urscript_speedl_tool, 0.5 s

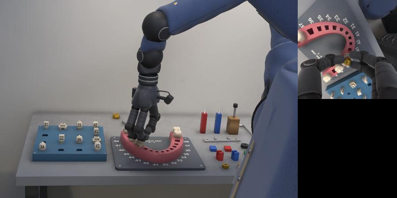R 21 546 1352, -1 100 2, -49 1 -87, 12, tips 0 -18 158, 15 14 159, -15 18 160. Base. Camera 1420, 2 30 95, 100 -7 0

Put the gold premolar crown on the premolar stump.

speedl(in_tool([0.000, 0.001, 0.004, 0.00, 0.00, 0.00]), a=5)
rq_move(242)
set_thumb([0.000, 0.000, 0.000])
set_index([0.000, 0.000, 0.000])
set_middle([0.000, -0.003, -0.001])
set_base([0.000, 0.000, 0.000])
